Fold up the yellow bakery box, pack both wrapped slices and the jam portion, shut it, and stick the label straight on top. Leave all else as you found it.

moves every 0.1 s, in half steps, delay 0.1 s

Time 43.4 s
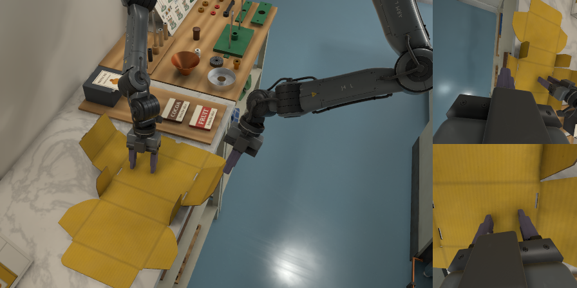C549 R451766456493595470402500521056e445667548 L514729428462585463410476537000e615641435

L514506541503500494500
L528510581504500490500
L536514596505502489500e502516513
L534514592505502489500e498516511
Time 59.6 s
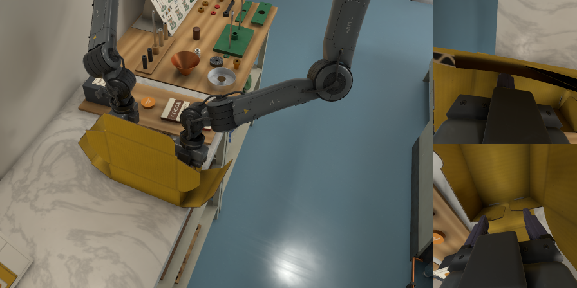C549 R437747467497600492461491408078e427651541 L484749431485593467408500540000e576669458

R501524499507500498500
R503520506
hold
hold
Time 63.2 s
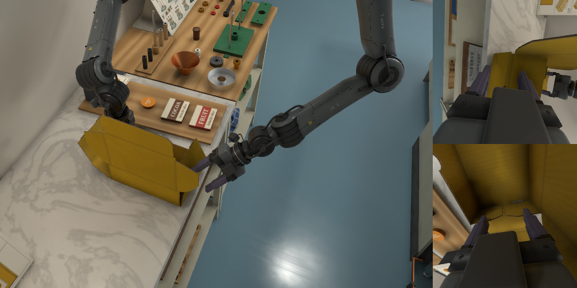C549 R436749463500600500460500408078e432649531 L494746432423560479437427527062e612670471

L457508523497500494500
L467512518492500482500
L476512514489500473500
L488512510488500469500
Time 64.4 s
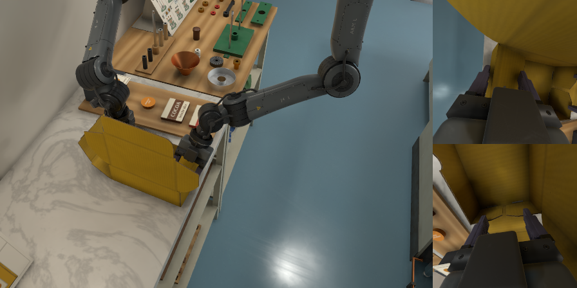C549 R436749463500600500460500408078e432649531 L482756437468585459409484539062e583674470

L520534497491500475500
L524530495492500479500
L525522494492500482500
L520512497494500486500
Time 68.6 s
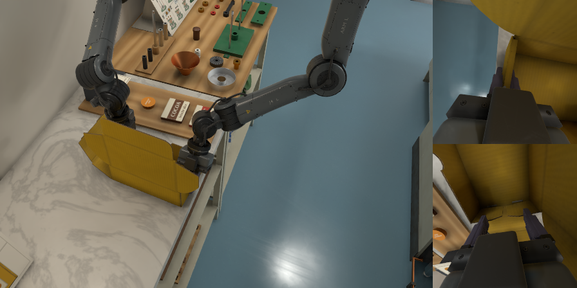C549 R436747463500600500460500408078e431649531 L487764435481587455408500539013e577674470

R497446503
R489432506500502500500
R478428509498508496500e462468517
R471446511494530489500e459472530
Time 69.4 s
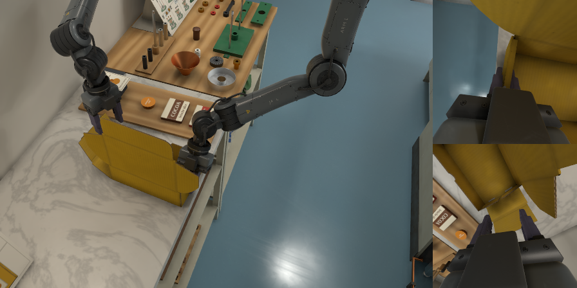C549 R426728467513598486424500435062e418644548 L487764435481587455408500539013e577674470

R448498514484560479500
R448498517484560479500
R447498516484562479500
R445500517484562479500
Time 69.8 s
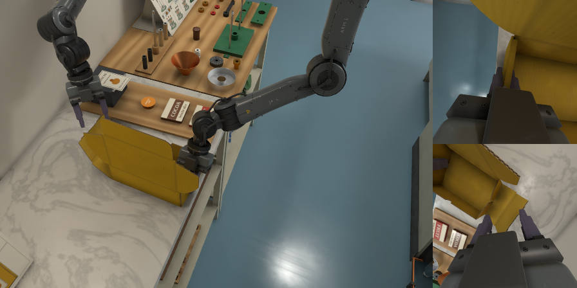C549 R416727469517594469405508471062e416646559 L487764435481587455408500539013e577674470

R447500516484560479500
R448502514484560479500
R451508514484558479500
R457524514485552481500
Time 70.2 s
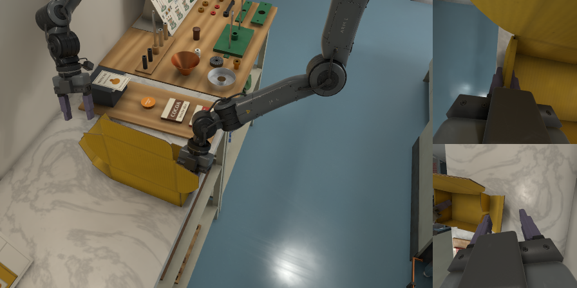C549 R404728472513586451404523516062e418648573 L487764435481587455408500539013e577674470

R462540511490542485500
R476564508494524492500
R487586505
R499598504
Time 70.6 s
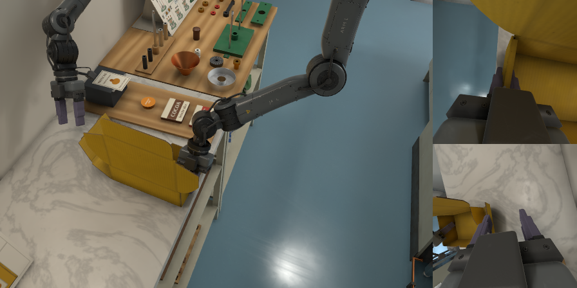C549 R397742474507582443414534537062e423655575 L487764435481587455408500539013e577674470

R501590501
R501556501
hold
hold
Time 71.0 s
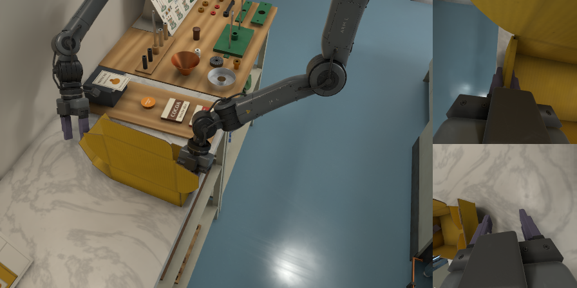C549 R397754474507581442413534537062e427658567 L487764435481587455408500539013e577674470

hold
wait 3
R497502503
hold
hold
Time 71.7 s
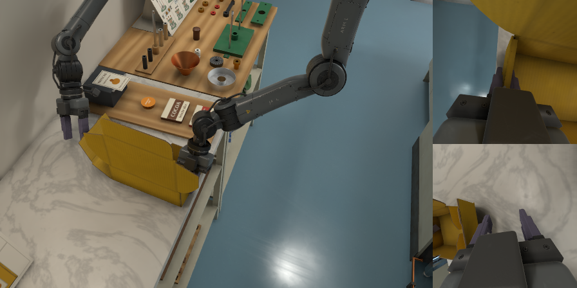C549 R397754474507582443413534537062e427658567 L487764435481587455408500539013e577674470

hold
R538490486494500486500
R574480471486500471500
R585478465486500465500
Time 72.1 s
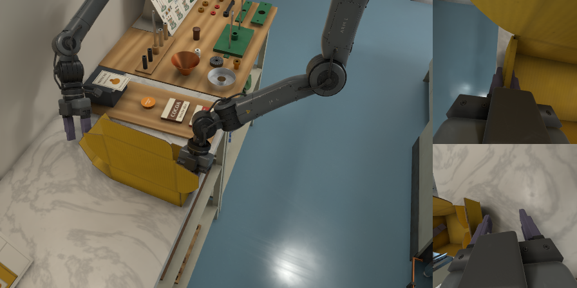C549 R402753471513579440416541536062e427658567 L487764435481587455408500539013e577674470

R581476466486500465500
R577474468485500467500
R573478472485500467500
R566486474489500473500
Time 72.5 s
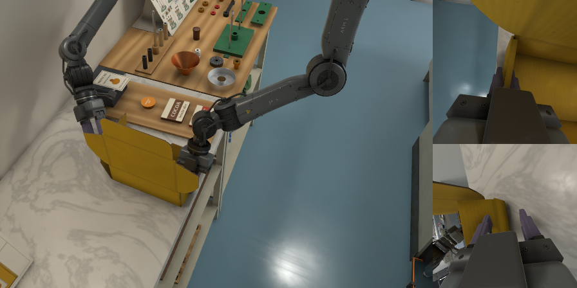C549 R420747464532566432430565530062e431662566 L487764435481587455408500539013e577674470

R560494477492498482500
R553502478497498494500
R546508483503500506500
R536510487506500517500
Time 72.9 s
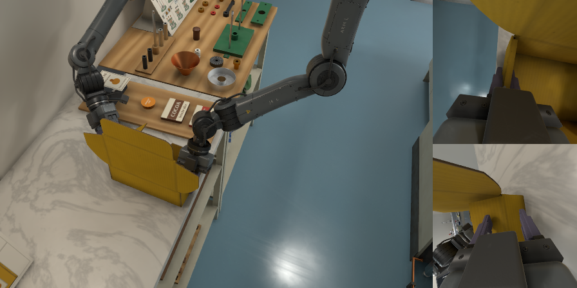C549 R432746458538559429437573527061e436665563 L487764435481587455408500539013e577674470

R527512492511500527500
R515512495515500531500
R510512498515500533500
R506512500514500535500
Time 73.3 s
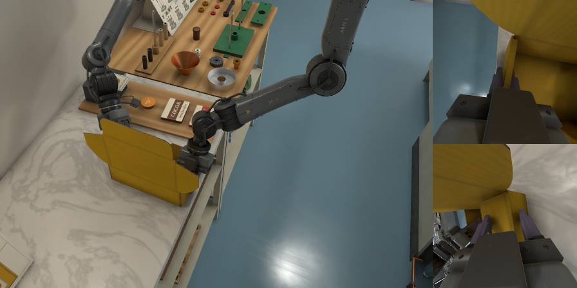C549 R437748456526571435424557532062e439667567 L487764435481587455408500539013e577674470

R507514501515500533500
R506516500515500533500
R504520501514500535500
R501528501515500536500
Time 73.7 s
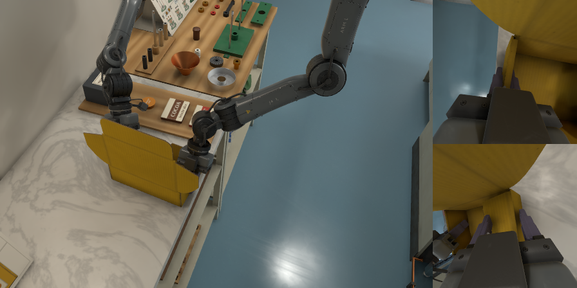C549 R439751456506582443413532537062e441668568 L487764435481587455408500539013e577674470

R499534504515500533500
R490536507514502529500
R482536510512502525500
R481528512509500520500
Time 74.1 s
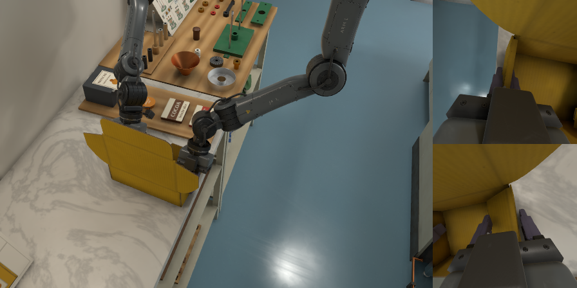C549 R438758456486586451408507539062e444670564 L487764435481587455408500539013e577674470

R481520512508500518500
R482512510506500514500
R488506507505500510500
hold
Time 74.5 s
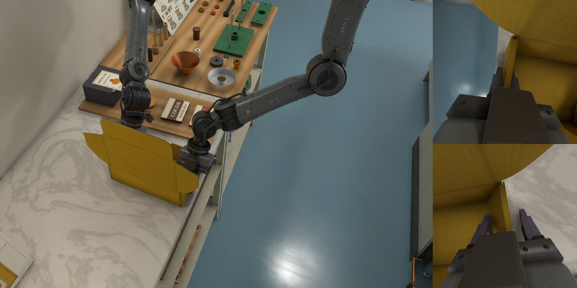C549 R434762458476586456408494539062e445670561 L487764435481587455408500539013e577674470

hold
hold
R499500504501500501460
R499500504501500501460
R497500503500500500460
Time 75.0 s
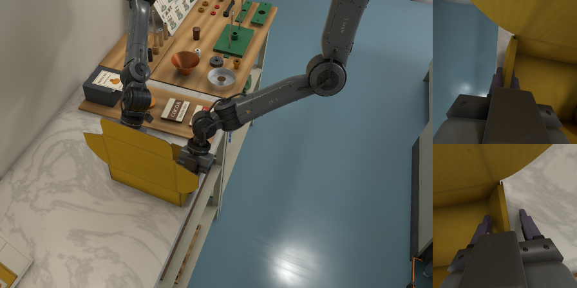C549 R434762458475586456408493539062e445670561 L487764435481587455408500539013e577674470

hold
R497500503500500500460
R494500503501502501470
hold
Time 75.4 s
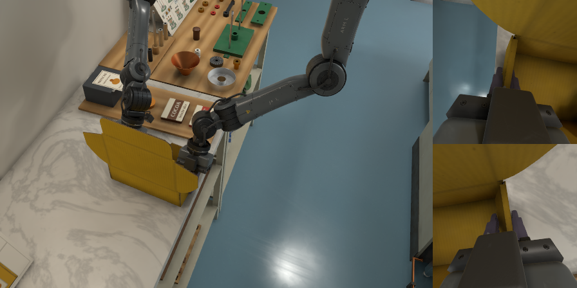C549 R434761458477587455408496539022e444670562 L487764435480587455408500540013e577674470

hold
R504506501502500504500
R504504501497500497500
R504504501497500492500
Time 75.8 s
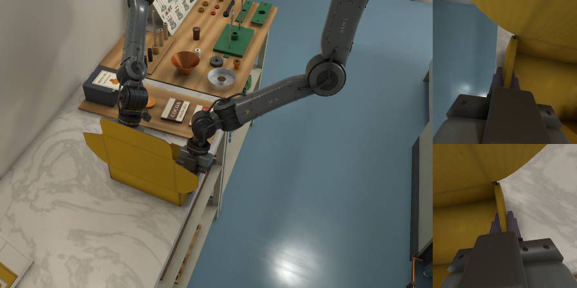C549 R433762458479586454408499539013e444670562 L487764435481587455408500540013e577674470

R501502501495502490500
hold
R501504501503500503500
R501508501504498507500
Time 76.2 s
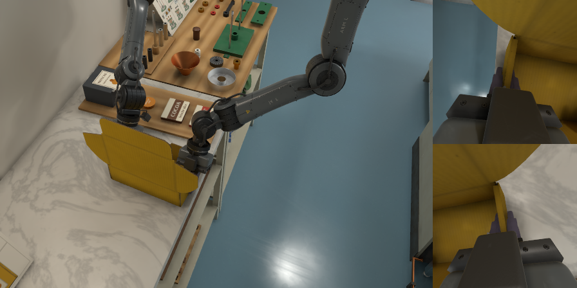C549 R433762458480586454408500540013e444670562 L487764435481587455408500540013e577674470

R503516500
R504524501501500501500
R504530501
R503532503
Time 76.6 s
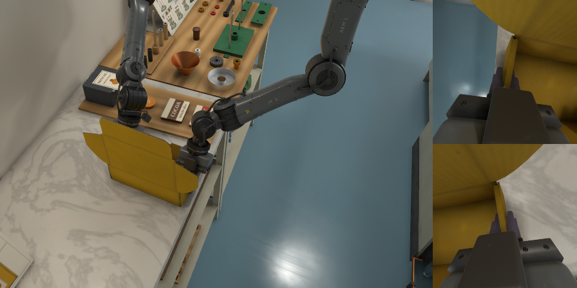C549 R433763458479586454408499539014e445670562 L487764435481587455408500539013e577674470

R504528504
R504524504
R504518504500500500500
R504516504499500499500
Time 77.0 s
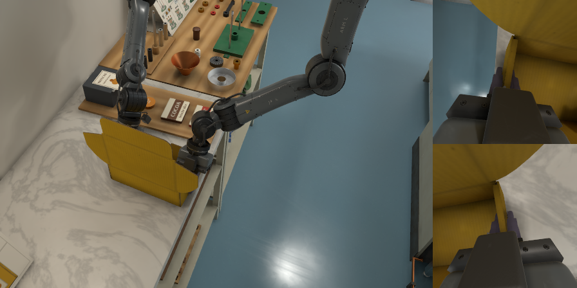C549 R433763458480587454408499539014e445670561 L487764435481587455408500539013e577674470

hold
hold
hold
R503510503499500499540 L504508501496500502540
R500504503499500499540 L503504500496500502540
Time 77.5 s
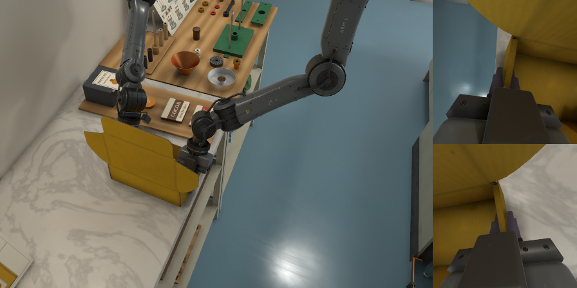C549 R433763458480587454408500539013e445670561 L487764435481587455408500539013e577674470

R500500503500500500540e493496499 L503500500496500502540e504496490
R500494503500500500540 L503494500497500503540
R500480500503500500540 L500482500500500500529
R501466499507500498540 L500466500506500497500
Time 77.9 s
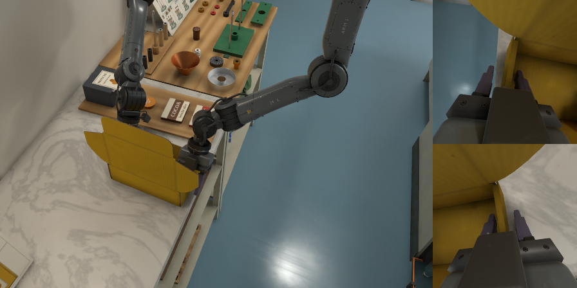C549 R433762458481587455408500539054e443670562 L488762435481587455408500539053e579674468

R498450496514500494540 L496450499514500494500
R500438497521500489500 L497438497522500491500
R498426496526500486500 L496426499527500489500
R503426503528500488500 L501426496525502488500
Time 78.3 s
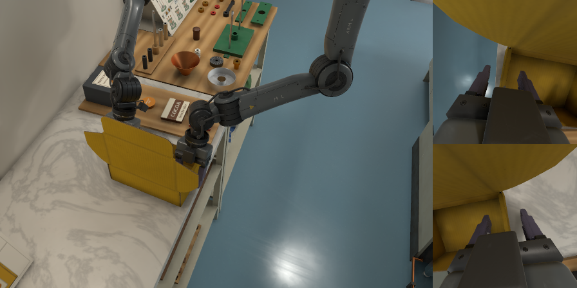C549 R433750458486593466408500539073e442669561 L487750435486593467408500539062e581675470

R518448536517498494500 L511450494511514488500
R538476571504496498500e506512563 L521476492495526490500
R557496586500496500500 L528490493490530490500
R569498573497496500500 L524488489488532492500
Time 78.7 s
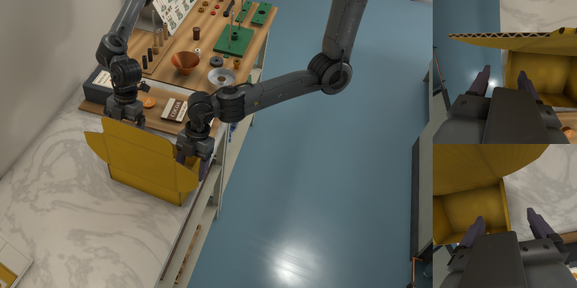C549 R440740470490596474407500537094e445671568 L491740433489595472416507554062e583676473

R576500563496496502500 L521486487487532493500
R581502562497496500500 L522486488488532492500
R581502560497494500500 L522486491488532492500
R580502558 L521486489488530492500
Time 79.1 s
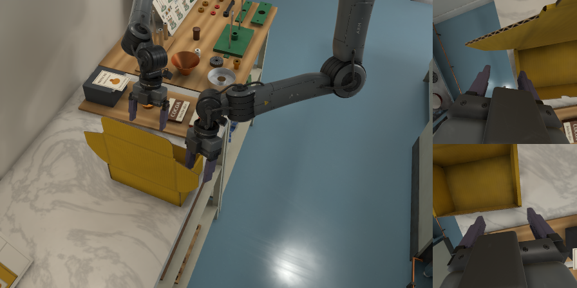C549 R458740484490595471406500534094e447670584 L496737431487593466433517572062e590673467

R581502560496496502500 L521488489487532491500
R580500558496494502500e463472534 L521488489488532492500
R577500558496494502500e458472516 L521486489487530493500
R580500558e459474500 L522486488487530493500e533472459
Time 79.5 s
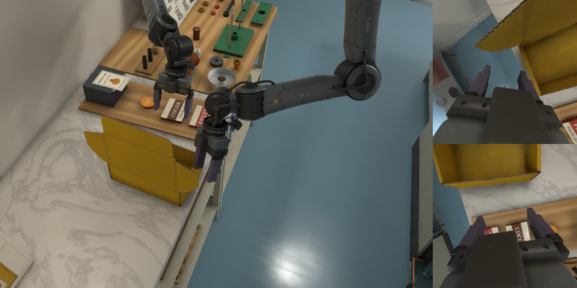C549 R473740495490594469405500531094e442667591 L500734429485591461450527582062e595670462

R581502557497496500500 L522486488488532492500e528470461
R577504555497496500500 L519486488488532492500
R567520552496496502500 L518486490488530492500
R559540545496494502500 L522488491488530492500
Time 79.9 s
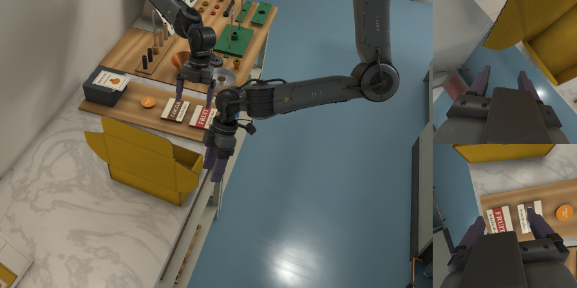C549 R491741508490594466404500529094e434662587 L505731426480588456473538589062e602664453

R536554529 L522486491488532492500
R515558511497498500500 L521486489488532492500
R501538501 L520486491488530492500
R499512501500498500500 L521486489488530492500
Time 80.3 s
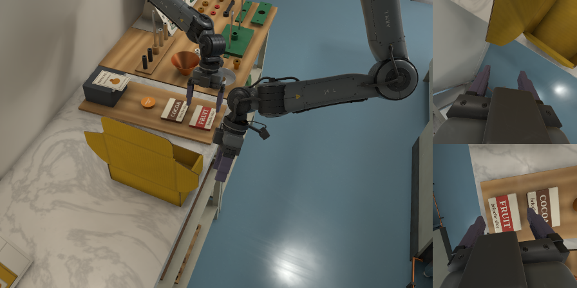C549 R497752513490593463403500526094e436664579 L509728424474585454498547588062e608656446

L522486491488532492500
R500500500 L522486491487532493500
L521486492487532493500
L520488491490530493500
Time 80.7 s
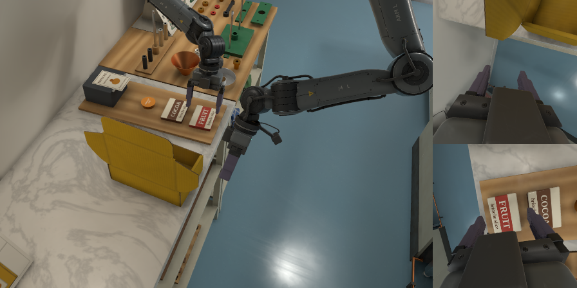C549 R497752513491593463403500525094e436665579 L515724422467582453525556579062e616645439

L511492494494518495500
L504496498497506497500
hold
hold
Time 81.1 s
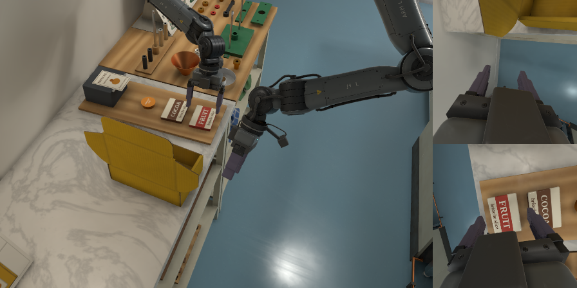C549 R497752513490593463403500525094e436665579 L516723421465581453533557575062e618642437

hold
hold
L499502499
R501500499 L497500497
hold
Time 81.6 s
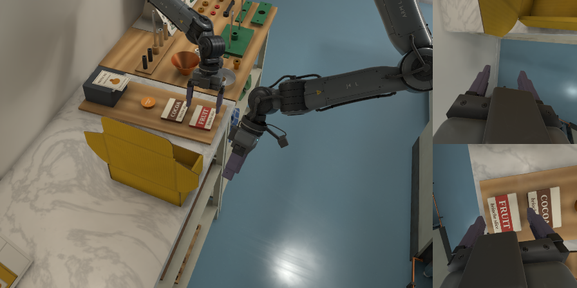C549 R497752513490593463403500525094e436665579 L516723421465581453532557575062e618642438

hold
hold
R500528500
R503552500
R507548501
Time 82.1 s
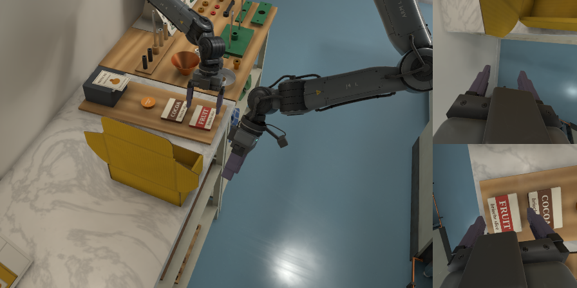C549 R497755513490593463403500525094e437665579 L516723421465581453532557575062e617642437

R504534501
R500518500
hold
hold
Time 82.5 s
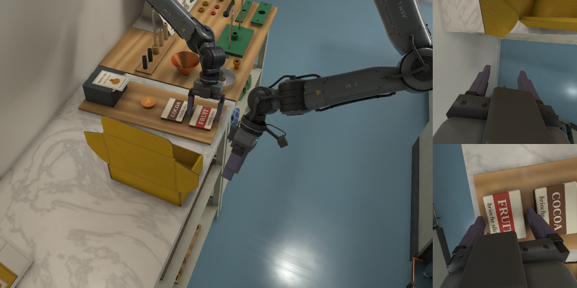C549 R498763513490593463403500525094e441668579 L516723421465581453532557575062e617642437

R499500501500500500479
hold
hold
hold
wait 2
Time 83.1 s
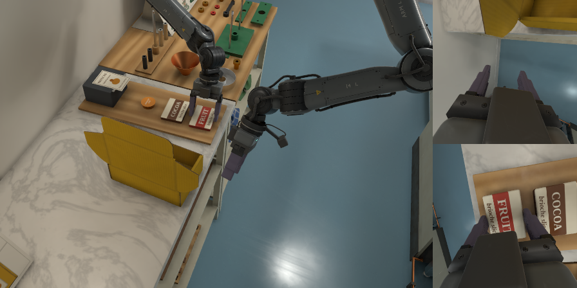C549 R498763513490593463403500525077e441668579 L516723421465581453532557575062e617642437

R500498500
R500486500e490494496
R500472500e484492496
R499456499e482488499
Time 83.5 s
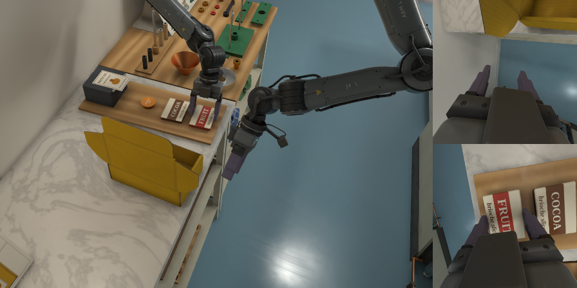C549 R498762513491593463403500525077e440667579 L516723421465581453532557575062e617642437

R501442499e479486502
R495428490e475482501
R486422476e475482501
R471440449500502500500e489492512
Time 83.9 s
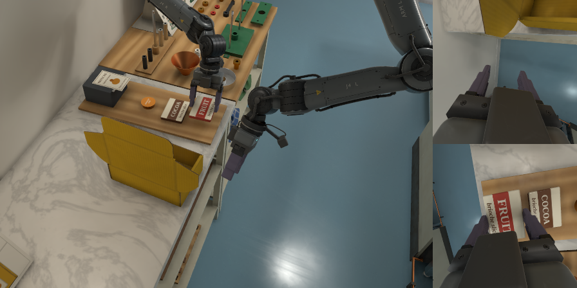C549 R497749512491593463403500525077e435664579 L516723421465581453532557575062e617642437

R459468426500506500500
R453486418500508500500
R453496415500506500500
R450500412500506500500
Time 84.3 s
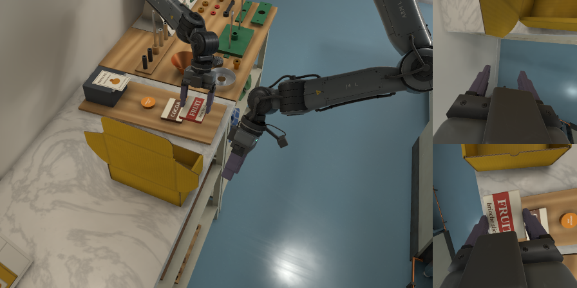C549 R489740498489593464404500529076e437665583 L516723421465581453532557575062e618642437

R449498414500506500500
R449498414500506500500e540524463
R449498414500506500500e534518449
R450498412500506500500
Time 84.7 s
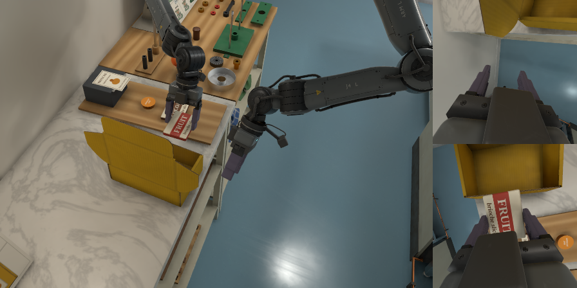C549 R478740479488593465406500533076e448672578 L516723421465581453532557575062e617642437

R452498414500508500500
R452498414499508501500
R454502421499506501500
R467520444
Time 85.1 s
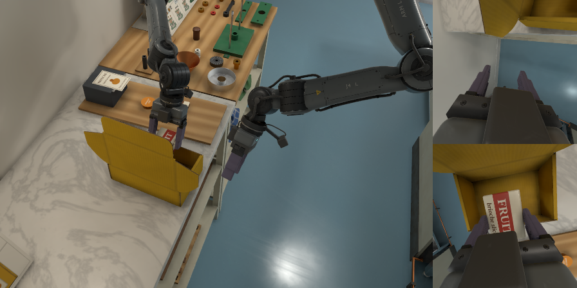C549 R467740459486593466407500538076e454674564 L516723421465581453532557575062e617642438

R482536469
R493526490
hold
R500500500
